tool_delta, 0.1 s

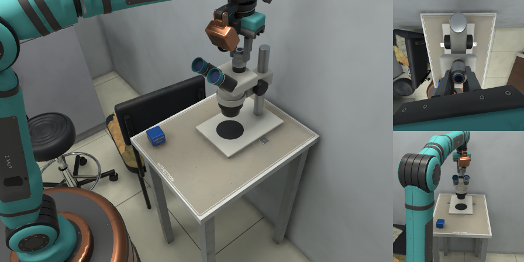R 91 491 774, 0 100 0, 76 0 -65, 33. Camera 777, -4 71 70, 100 5 0

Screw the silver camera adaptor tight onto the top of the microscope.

R500500500500500500488
